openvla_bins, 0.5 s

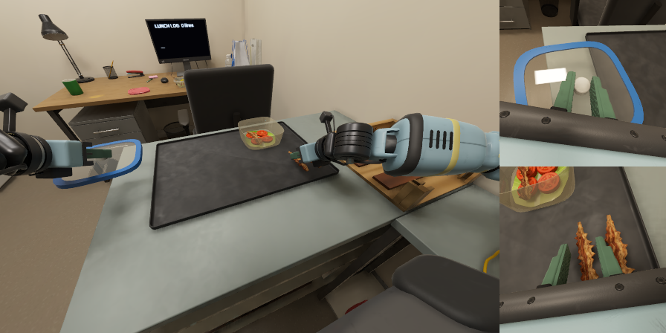R 169 -40 564, -27 5 96, 93 -23 27, 38. L -368 -32 407, 2 -8 100, 100 1 -2, 22. Base. Head -22 41. Camera 374, 0 -75 -66

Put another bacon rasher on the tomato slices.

128 136 135 127 129 128 87 128 128 128 128 128 128 32 128 128 128 128 128
